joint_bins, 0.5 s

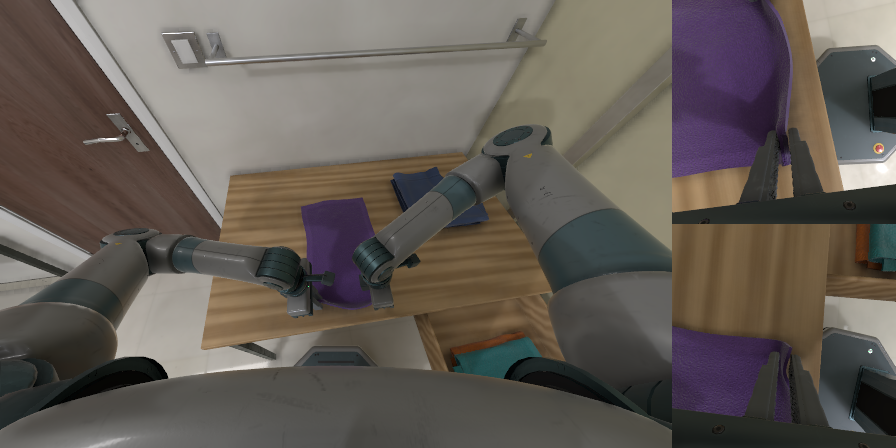R joints 82 18 -125 134 63 -82 28, 336 -135 817, 2 -23 -97, -100 -8 0, 14. L joints 50 33 -92 138 46 -86 17, 318 54 816, 2 -22 -97, -100 -9 0, 14. Torso joints 766. Base. Head 0 54. Camera 128 0 1481, 58 0 -82, 0 -100 0

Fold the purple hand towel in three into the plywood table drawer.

127 128 128 132 126 126 132 79 127 127 127 131 126 125 132 79 128 128 128 128 128 128
